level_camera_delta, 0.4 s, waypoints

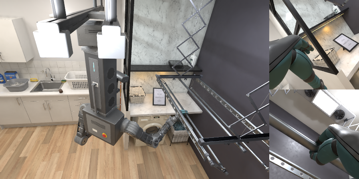R 649 993 1214, 98 -13 15, -13 -99 -1, 0, tips 16 45 121, 20 53 125, 4 44 122, -12 49 121. L -182 1215 1428, 31 75 59, -34 67 -66, 96, tips 15 12 123, 21 -106 124, 4 -106 125, -13 -107 122. Base. Camera 2506, 3 52 86, 100 -7 0

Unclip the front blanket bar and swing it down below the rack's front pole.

R426554489497501526500t506533478i499476487m501495497r501495498 L500500500t500500500 B500500500
